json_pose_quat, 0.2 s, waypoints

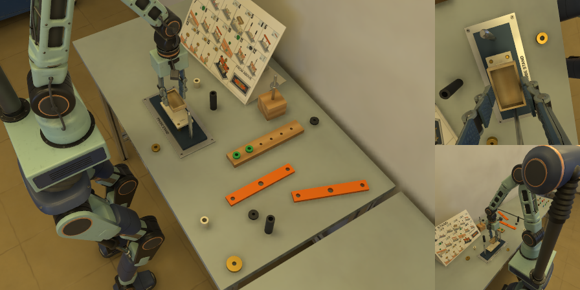R 358 8 137, -2 0 -100, -100 2 2, 47. Base. Camera 3 -873 1168, 29 51 -81, 86 -51 -1
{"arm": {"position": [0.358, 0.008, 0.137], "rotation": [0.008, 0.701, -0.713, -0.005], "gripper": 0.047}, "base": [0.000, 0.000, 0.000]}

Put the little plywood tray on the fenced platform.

{"arm": {"position": [0.364, 0.018, 0.101], "rotation": [0.003, 0.704, -0.710, -0.003], "gripper": 0.038}}
